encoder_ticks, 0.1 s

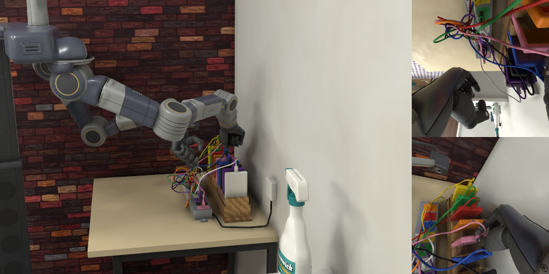R joints 26 69 -78 59 80 -55 -13, 625 -80 176, -10 5 -99, 74 67 -3, 0, tips 6 39 124, 17 50 125, 7 45 63, -10 43 56, -22 42 51. L joints -3 33 -29 73 64 -75 146, 496 -149 205, 25 -97 -1, 38 8 92, 10, tips 17 -29 106, 17 -65 108, 6 -43 74, -10 -41 65, -22 -39 59. Torso joints 674. Base. Camera -204 -1754 739, 40 88 -26, 91 -41 -1
2343,2834,1155,2721,2954,1417,1896,0,6,39,124,17,50,125,7,45,63,-10,43,56,-22,42,51,2015,2427,1718,2882,2781,1200,3709,10,17,-29,106,17,-65,108,6,-43,74,-10,-41,65,-22,-39,59,674,0,0,2048

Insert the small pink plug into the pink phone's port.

2342,2833,1155,2719,2954,1416,1895,0,19,60,117,20,36,119,7,45,63,-10,43,56,-22,42,51,2015,2428,1718,2881,2781,1200,3709,10,17,-29,106,18,-65,108,6,-43,74,-10,-41,66,-22,-39,59,674,0,0,2048
